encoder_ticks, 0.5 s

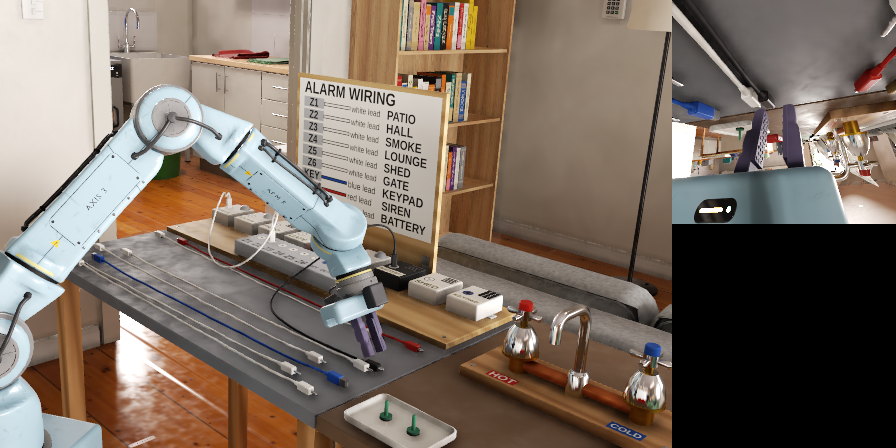R joints 35 39 -23 95 -33 44 72, 365 -500 813, -23 -44 -87, 88 -47 1, 18. Torso joints 356. Base. Camera -758 -726 1344, 93 25 -28, 27 -96 4
2443,2492,1788,3126,1671,2550,2862,18,356,0,0,2048

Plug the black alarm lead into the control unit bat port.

2428,2451,1783,3114,1662,2611,2826,18,356,0,0,2048
